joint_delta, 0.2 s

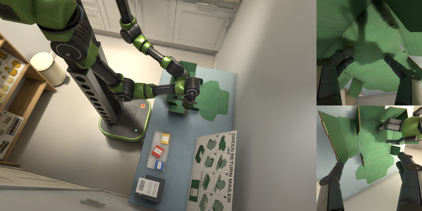R joints -9 14 94 -15 -107 -85, 546 -110 1059, 3 44 -90, -1 90 44, 126, tips 0 -71 147, 12 73 147, -12 72 147. L joints -27 1 84 -36 -65 -92, 509 53 921, 16 -20 -97, 69 72 -4, 72, tips 0 45 145, 12 -44 147, -12 -44 146. Torso joints 835. Base. Camera 476 -634 2105, -8 40 -91, 97 22 1

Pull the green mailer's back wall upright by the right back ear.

R500503497500500500500t500496498i500501500m500501500 L499503477494514515485t500496501i500511500m500500500 T499 B500500500
